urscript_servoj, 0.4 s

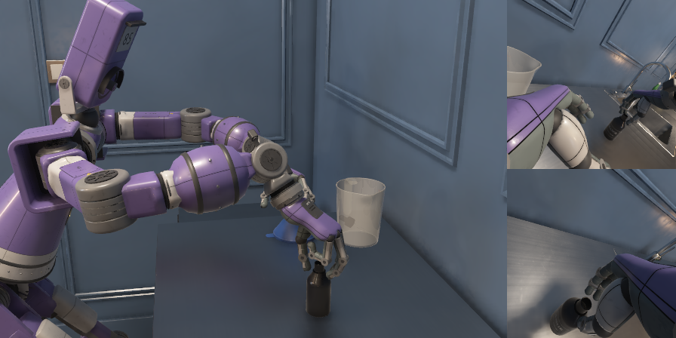R joints 127 71 -88 82 64 -74 49, 581 -501 102, 0 0 -100, 81 -59 0, 34, tips 15 22 124, 24 71 125, 6 71 125, -10 40 65. L joints 119 5 -93 69 119 -20 43, 559 -265 139, -37 -81 -45, -91 41 0, 70, tips 15 -4 125, 21 -89 125, 4 -89 125, -12 -90 122. Torso joints 384. Camera 328 -1382 585, 14 94 -30, 99 -15 -1
servoj([2.2165, 1.2351, -1.5417, 1.4273, 1.1128, -1.2861, 0.8561]) # right
rq_move(165) # right
set_thumb([0.015, 0.022, 0.124]) # right
set_index([0.024, 0.071, 0.125]) # right
set_middle([0.006, 0.071, 0.125]) # right
set_ring([-0.010, 0.040, 0.065]) # right
servoj([2.0790, 0.0807, -1.6304, 1.2026, 2.0738, -0.3485, 0.7459]) # left
rq_move(68) # left
set_thumb([0.015, -0.004, 0.125]) # left
set_index([0.021, -0.089, 0.125]) # left
set_middle([0.004, -0.089, 0.125]) # left
set_ring([-0.012, -0.090, 0.122]) # left
set_torso([0.384])

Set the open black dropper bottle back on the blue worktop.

servoj([2.2512, 1.2292, -1.5140, 1.4217, 1.1200, -1.3379, 0.8307]) # right
servoj([2.0794, 0.0810, -1.6309, 1.2035, 2.0736, -0.3481, 0.7468]) # left
set_index([0.021, -0.090, 0.125]) # left
